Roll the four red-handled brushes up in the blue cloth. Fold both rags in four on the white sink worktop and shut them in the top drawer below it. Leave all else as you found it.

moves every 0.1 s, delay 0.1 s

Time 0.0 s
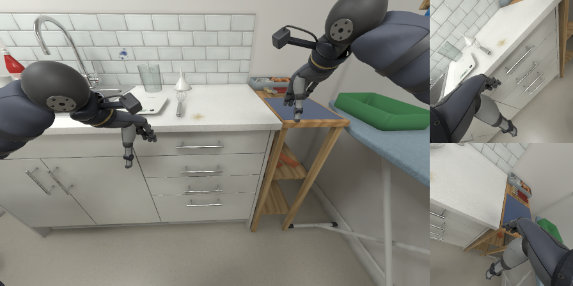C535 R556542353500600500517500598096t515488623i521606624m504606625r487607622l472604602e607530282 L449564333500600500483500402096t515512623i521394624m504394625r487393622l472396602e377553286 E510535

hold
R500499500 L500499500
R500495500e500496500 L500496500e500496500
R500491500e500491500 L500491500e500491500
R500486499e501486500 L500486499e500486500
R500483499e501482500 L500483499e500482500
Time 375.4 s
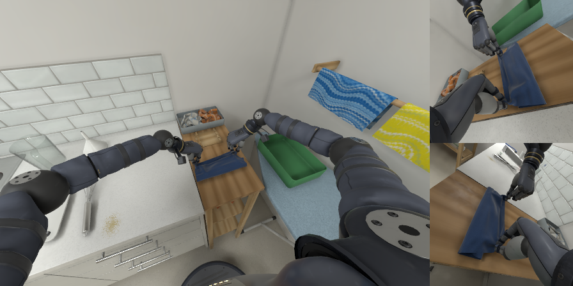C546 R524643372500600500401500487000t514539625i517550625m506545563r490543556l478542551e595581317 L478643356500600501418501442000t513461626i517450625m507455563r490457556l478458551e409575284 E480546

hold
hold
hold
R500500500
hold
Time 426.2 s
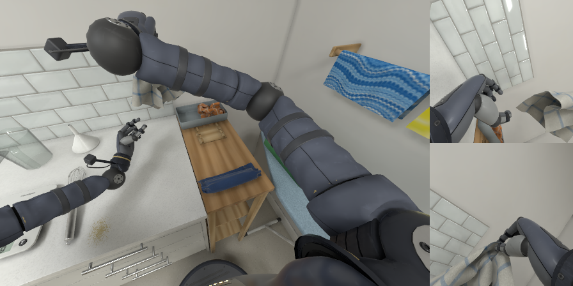C546 R451529366488567573488426566000t515541626i517554626m506545563r490543556l478542551e531549333 L426593367568462563568501427025t515481624i515425625m507457574r490459566l479461559e381580256 E480546

R500493500 L507483507506507496500t501490499i501509499m500500499r500500499l500500499
R501492500 L507482508507507496500t500502501i500498501m500500501r500500501l500500501
R501491499 L509481509507508495500
R500491500 L509481510507509495500
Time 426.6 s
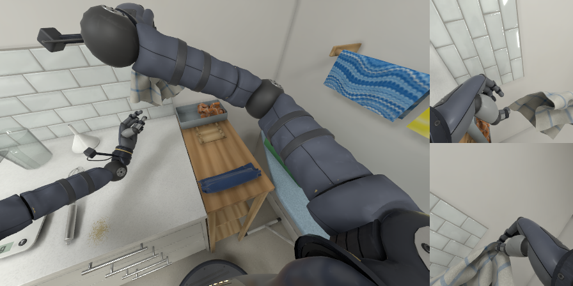C546 R451526366488567573488426566000t515541626i517554626m506545563r490543556l478542551e531547332 L430585370572453551560505420017t516476624i516430625m506457574r490460566l478461559e383578261 E480546

R500490500 L512482511506507496500i499498500
R500490500 L513483512505505497500
R501491500 L514484511504504497500
R501492499 L514486510503504497500e512496514
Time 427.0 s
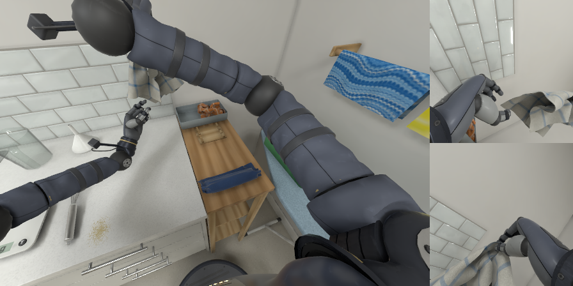C546 R451521366488567573488426566000t515541626i517554626m506545563r490543556l478542551e530545332 L435577374573444539552508415022t515479625i515427626m506457574r490460566l478461560e388577267 E480546

R500492499 L513488509503503497500e512496513
R500493500 L512489509502503497500
R500494500 L510491508502503498500
R500495500 L509492506502502498500
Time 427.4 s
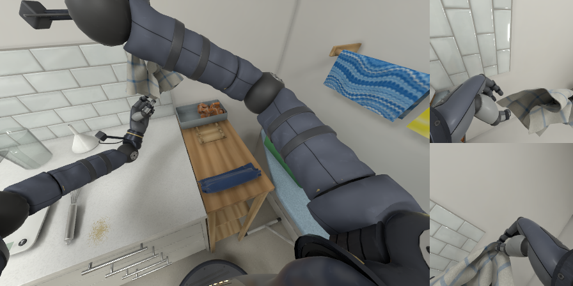C546 R451518366488567573488426566000t515541626i517554626m506545563r490543556l478542551e529543331 L440572378573440533548509413022t515479625i515427626m506457574r490460566l478461560e393576273 E480546

R500497499 L506495503
hold
L500500500
hold
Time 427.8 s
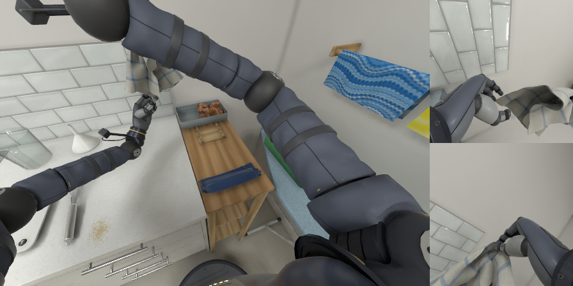C546 R451517366488567573488426566000t515541626i517554626m506545563r490543556l478542551e529542331 L442570379572438532547510412022t515479625i515427626m506457574r490460566l478461560e396576275 E480546

hold
hold
hold
hold
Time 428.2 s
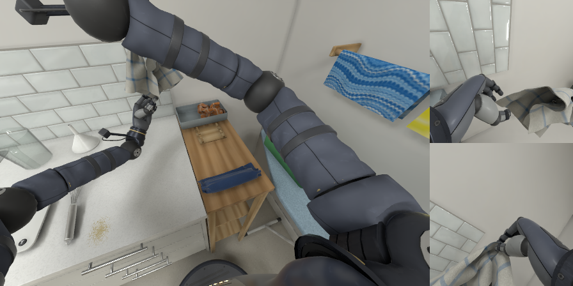C546 R451517366488567573488426566000t515541626i517554626m506545563r490543556l478542551e529542331 L442570379572438532547510412022t515479625i515427626m506457574r490460566l478461560e396576275 E480546

hold
hold
hold
R500499500
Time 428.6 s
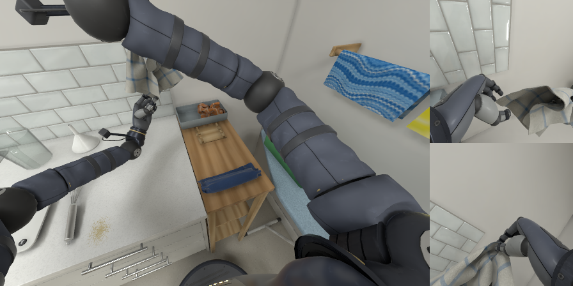C546 R451517366488567573488426566000t515541626i517554626m506545563r490543556l478542551e529542331 L442570379572438532547510412022t515479625i515427626m506457574r490460566l478461560e396576275 E480546

hold
hold
hold
hold
hold
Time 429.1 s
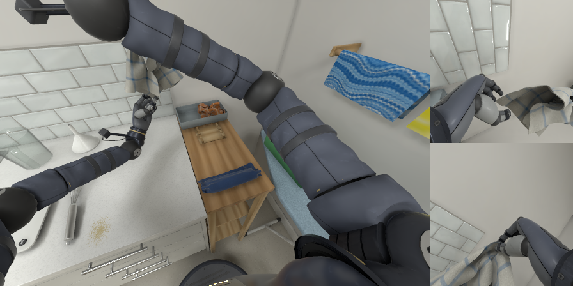C546 R451517366488567573488426566000t515541626i517554626m506545563r490543556l478542551e529542331 L442570379572438532547510412022t515479625i515427626m506457574r490460566l478461560e396576275 E480546

hold
hold
hold
Lt500496500i500505500
Lt500494500i500507500
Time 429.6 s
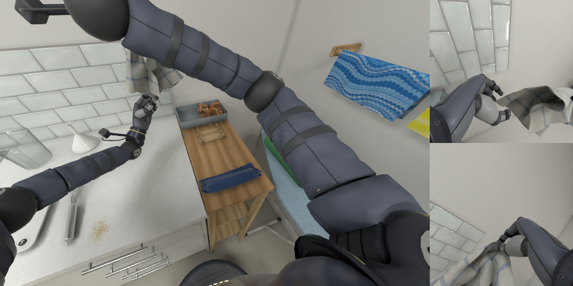C546 R451517366488567573488426566000t515541626i517554626m506545563r490543556l478542551e529542331 L442570379572438532547510412022t515479625i515427626m506457574r490460566l478461560e396576275 E480546

Li500507500
Lt499495500i500507500
Lt500495500i501507500
Lt500495500i501507500
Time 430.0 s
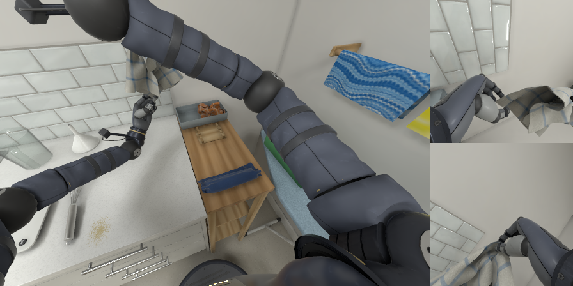C546 R451517366488567573488426566000t515541626i517554626m506545563r490543556l478542551e529542331 L442570379572438532547510412011t515472625i515436626m506457574r490460566l478461560e396576275 E480546

Lt500495500i501507500
Lt500495500i501507500
Lt500495500i501507500
Lt500495500i500506499
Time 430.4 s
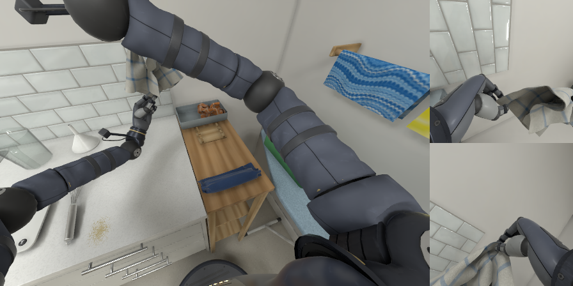C546 R451517366488567573488426566000t515541626i517554626m506545563r490543556l478542551e529542331 L442570379572438532547510412000t515466625i517444626m506457574r490460566l478461560e396576275 E480546

Lt500495500i500504499
Lt500495500i501505499
Lt500494500
Lt500492499i501506498
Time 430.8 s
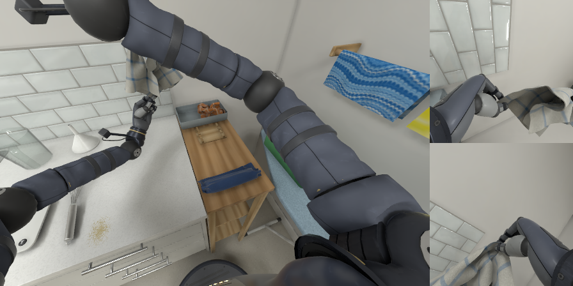C546 R451517366488567573488426566000t515541626i517554626m506545563r490543556l478542551e529542331 L442570379572438532547510412000t515462626i517448626m506457574r490460566l478461560e396576275 E480546

Lt500493498
Lt502483494i502514495m500500498r500500498l501500498
Lt503475490i504523490m500500497r500500497
Lt503472488i504525488m500500497r500500497l501500497
Lm500500497r500500497
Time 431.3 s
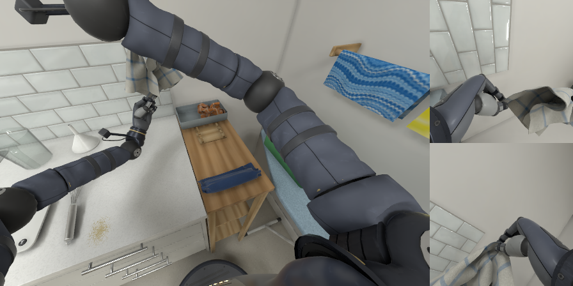C546 R451517366488567573488426566000t515541626i517554626m506545563r490543556l478542551e529542331 L442570379572438532547510412000t515461626i517449626m506457571r490460563l479461557e396576275 E480546

Lm500500497r500500497l501500498
Lm500500497r500500497l501500498
Lm500500497r500500497l500500498
Lm500500497l500500498
Lm500500497r500499497l500500498
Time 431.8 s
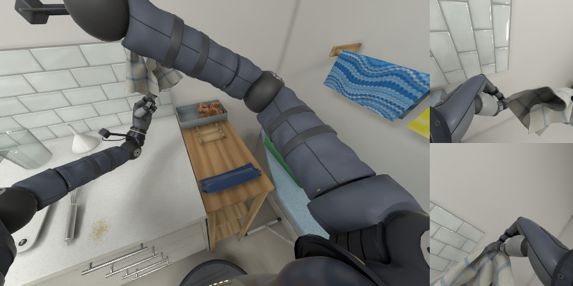C546 R451517366488567573488426566000t515541626i517554626m506545563r490543556l478542551e529542331 L442570379572438532547510412000t515461625i517449626m506457567r490460560l479461555e396576275 E480546

Lm500500497l500499498
Lm500499498
Lr499499499l500499499
Lm500499499l500499499
Lr499499499
Lr500499499l500499499e500507497
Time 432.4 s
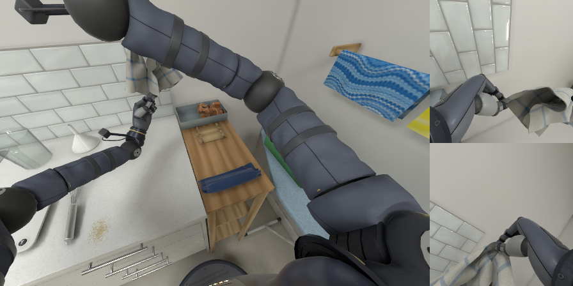C546 R451517366488567573488426566000t515541626i517554626m506545563r490543556l478542551e529542331 L442570379572438532547510412000t515461625i517449626m506455563r490459557l478459552e396576275 E480546

Lr500498499e500512495
R501501500 L498499499500500502500
R503503501500499501500 L496497497499500506500
R505504502500498501500 L494496496497499509500
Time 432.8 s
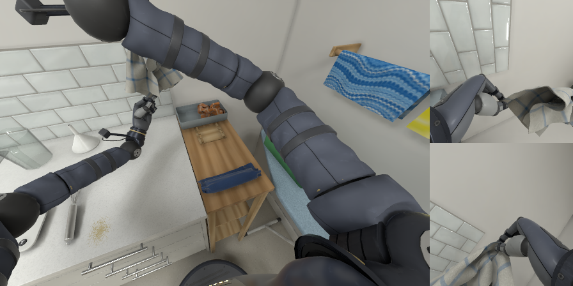C546 R451518366488567573488426566000t515541626i517554626m506545563r490543556l478542551e529543331 L442570379573439532547511412000t515461625i517449626m506455563r490457556l478458551e396579274 E480546

R506504503500498501500 L493496496497499509500
R506503502499498501500 L493496495497499509500
R505504502499497501500 L493495495497499510500
R505505503500497500500 L493495495497499511500
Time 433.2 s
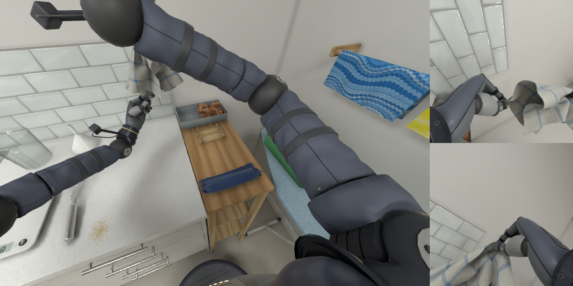C546 R453519367485567572488426566000t515541626i517554626m506545563r490543556l478542551e532545333 L439569377579450535547513412000t515461625i517449626m506455563r490457556l478458551e389574270 E480546

R506505503500497500500 L493495495497499511500
R507504503499497501500 L492495495497498511500
R507505503499497501500 L492495494497498512500
R507506503499497501500e512503502 L492494494497499513500
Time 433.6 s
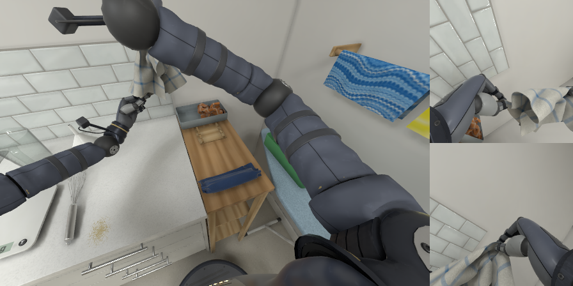C546 R456522369480568571485427566000t515540626i517554626m506545563r490543556l478542551e538549334 L436567375586468539546517413000t514460625i517449626m506455563r490457556l478458551e382567264 E480546

R507506503499497501500 L492493494496499513500
R508505503499497501500 L491493494496498514500
R509506503499497501500 L491493493496498514500
R508507503499496501500 L491493493496498515500
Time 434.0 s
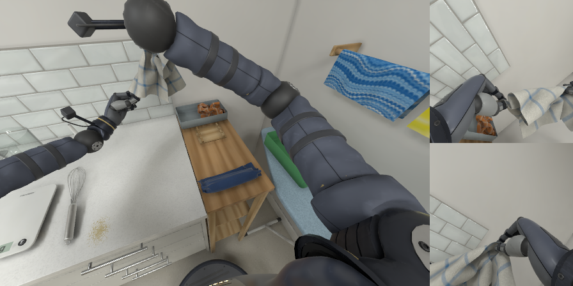C546 R459524370476568569483427566000t515540626i517554626m506545563r490543556l478542551e543551335 L432565373590488543545521413000t514460625i517449626m506455563r490457556l478458551e377559258 E480546

R508508504499496501500 L492493493495499515500
R507507504499496502500 L491492493495499516500
R507508503499496502500 L491492493495498516500
R507509502499496501500 L493490494496497516500
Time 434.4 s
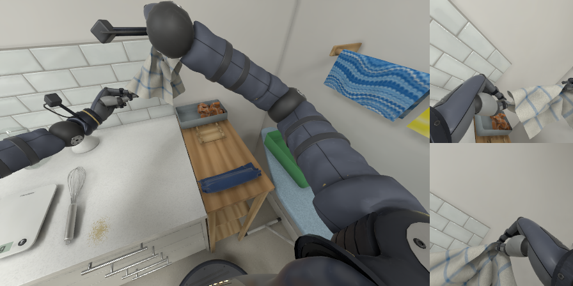C546 R461527372471569566481428566000t515540626i517554626m506545563r490543556l478542551e549555335 L428563370589511545541525412000t514460625i517449626m506455563r490457556l478458551e373549252 E480546

R506510503499496501500 L495489495498496516500
R505510503499496502500 L498487495499495516500
R505511503499496502500 L500486495499494516500
R504511502500496502500 L500486495499495516500e495524493
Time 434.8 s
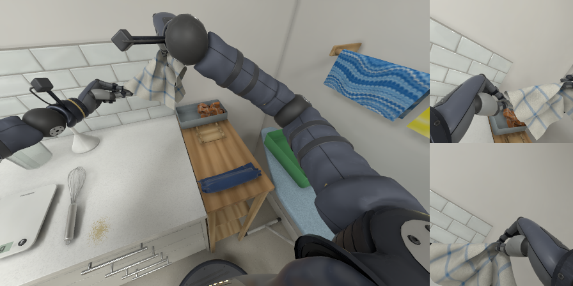C546 R463531373466569564478428566000t515540626i517554626m506545563r490543556l478542551e553559335 L426560368581530549541531414000t514460625i517449626m506455563r490457556l478458551e372546249 E480546

R504511502499496502500 L498487495500495516500e497516496
R504510502499496502500 L499487495500495515500
R505510502499496501500 L500487495500494515500
R505509502499496501500 L500487496500494514500
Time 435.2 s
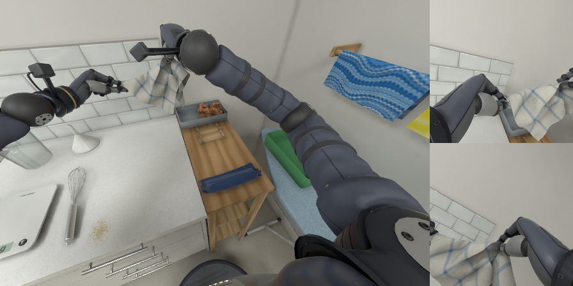C546 R465536373460569561476429566000t515540626i517554626m506545563r490543556l478542551e559564334 L425555366568549555539539417000t514460625i517449626m506455563r490457556l478458551e371553247 E480546

R504509502499496502500 L499488496499495514500
R503509502500497502500 L500489496499496513500
R503509502500497501500 L500490496499496513500
R503508502499497501500 L500490497500496512500
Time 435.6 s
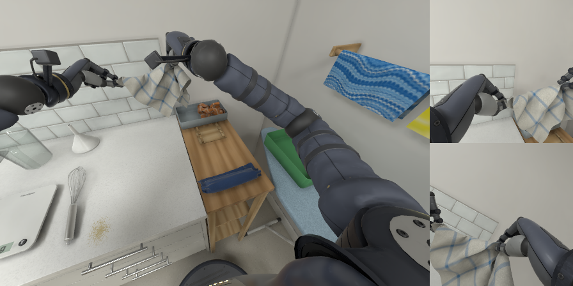C546 R466540374456569558474429565000t515540626i517554626m506545563r490543556l478542551e563568333 L424550365552562559537547419000t514460625i517449626m506455563r490457556l478458551e371549247 E480546

R504507502499497502500 L500490497500496511500
R504507502499497501500 L501492497499496511500
R503507501499497501500 L501492497499496510500
R502506501500497501500 L501492497500496510500
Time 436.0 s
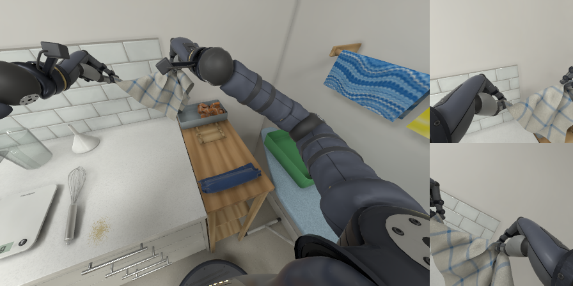C546 R468544375452569554472429565000t515540626i517554626m506545563r490543556l478542551e568571332 L424546363535571562532553421000t514460625i517449626m506455563r490457556l478458551e372544248 E480546

R502507501500498501500e509501498 L500493497500497510500
R502507501500498501500e508502498 L500493498499497509500e503488503
R503506501499498501500 L500493498500497509500e503488502
R502504501499498501500 L500494498500497507500
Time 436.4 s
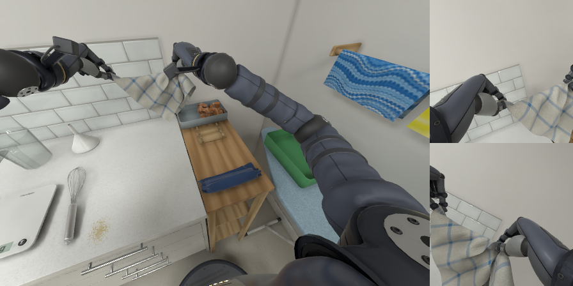C546 R468546376449568553471429564000t515540626i517553626m506545563r490543556l478542551e571572331 L423544362523575562529556422000t514460625i517449626m506455563r490457556l478458551e373540249 E480546

hold
L500499499
hold
R500500500
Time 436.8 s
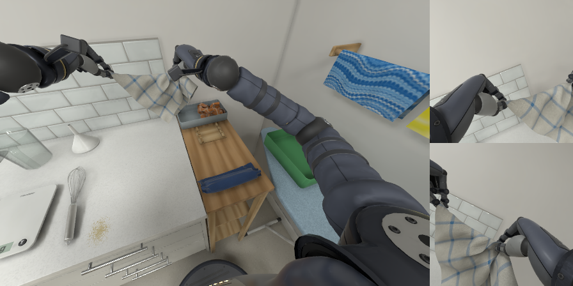C546 R469547376447568551471429564000t515540626i517553626m506545563r490543556l478542551e572573330 L423542362517576563528558423000t514460625i517449626m506455563r490457556l478458551e373538250 E480546

hold
hold
hold
hold
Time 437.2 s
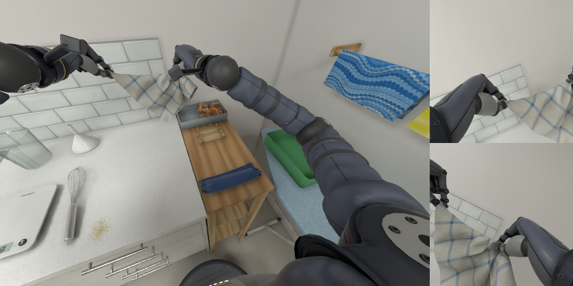C546 R469547376447568551471429564000t515540626i517553626m506545563r490543556l478542551e572573330 L423542362517576563528558423000t514460625i517449626m506455563r490457556l478458551e373538250 E480546

hold
hold
hold
hold
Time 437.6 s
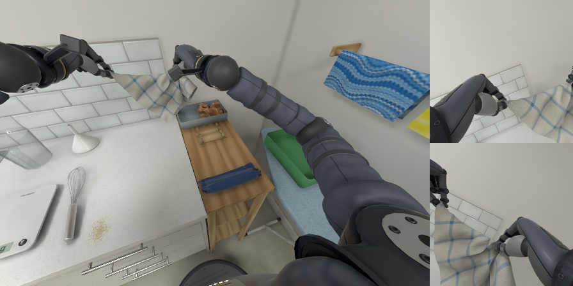C546 R469547376448568551471429564000t515540626i517553626m506545563r490543556l478542551e572573330 L423542362517576563528558423000t514460625i517449626m506455563r490457556l478458551e373538250 E480546

hold
hold
hold
hold
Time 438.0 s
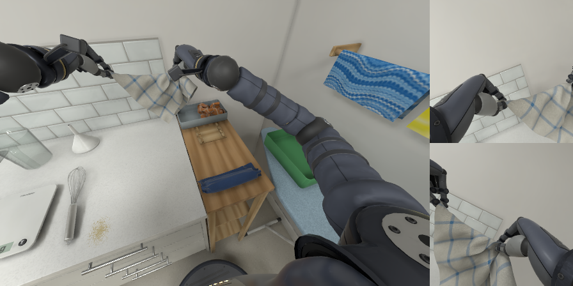C546 R469547376448568551471429564000t515540626i517553626m506545563r490543556l478542551e572573330 L423542362517576563528558423000t514460625i517449626m506455563r490457556l478458551e373538250 E480546

hold
hold
Rt502527489i504475488m500500501
Rt501511495i501489495m500499504r500499502l501498502
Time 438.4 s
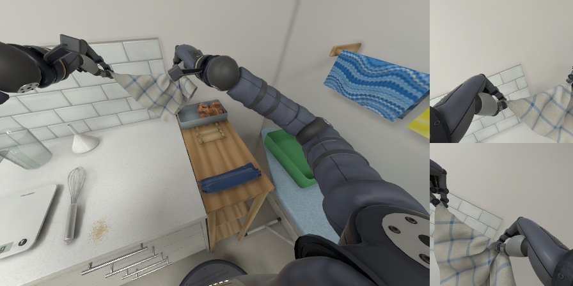C546 R469547376448568551471429564000t515540626i517553626m506545563r490543556l478542551e572573330 L423542362517576563528558423000t514460625i517449626m506455563r490457556l478458551e373538249 E480546

Rt501489499i499511500m500500507r500498507l501497507
Rt501478499i499521499m500499509r500498506l501498505
Rt501477498i499524499m500499507
Rt500486499i499514499r500500502l500500502
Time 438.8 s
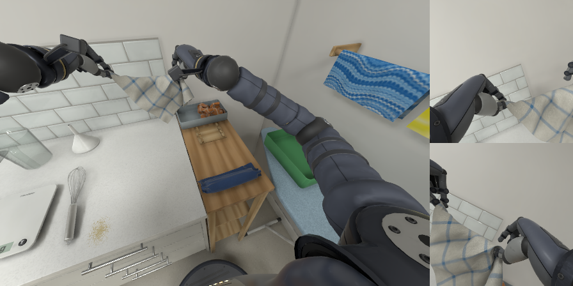C546 R469547376448568551471429564014t515526625i516568625m506544571r490541562l479539556e572573330 L423542362517576563528558423000t514460625i517449626m506455563r490457556l478458551e373538250 E480546

Rt499496500i499504500m500500502r500500502
Ri500499501r500500502l500500502
Rt500501500r500500502l500500502
hold
